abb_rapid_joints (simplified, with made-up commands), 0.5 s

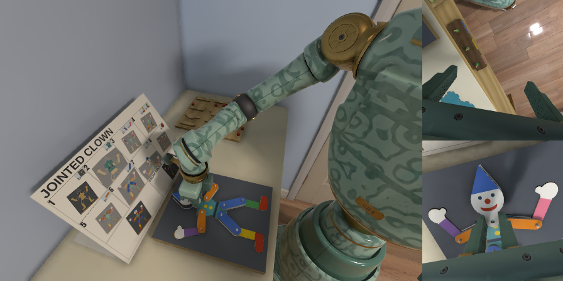R joints 32 36 -28 100 92 -132 -54, 452 -289 53, -1 0 -100, -74 -67 0, 20. L joints 106 32 -111 115 -114 86 -124, 412 119 178, 0 0 -100, 0 100 0, 110. Torso joints 337. Base. Camera 596 7 603, -39 -61 -69, -85 53 1
T_ROB_R: MoveAbsJ [31.8,35.7,-28.1,100.0,92.5,-132.3,-53.8], v10, fine, tool0;
T_ROB_R: g_MoveTo 20.3;
T_ROB_L: MoveAbsJ [106.4,32.4,-110.7,114.9,-114.2,86.1,-124.2], v10, fine, tool0;
T_ROB_L: g_MoveTo 110.0;
Set_torso [337.1];
Set_base [0.0,0.0,0.0];

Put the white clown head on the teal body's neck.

T_ROB_R: MoveAbsJ [31.1,35.0,-27.9,99.0,90.4,-130.8,-55.6], v20, fine, tool0;
T_ROB_R: g_MoveTo 18.2;
Set_base [0.0,0.1,0.0];
